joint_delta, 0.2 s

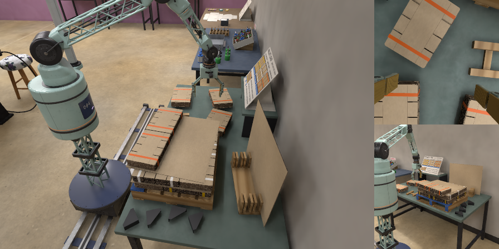R joints -29 66 81 -1 34 110, 820 428 166, -2 -2 -100, -99 -16 2, 174. Torso joints 344. Base. Camera 939 -1007 1055, -15 76 -63, 99 17 -3

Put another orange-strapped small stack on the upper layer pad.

R483537422505527498500 B500500500
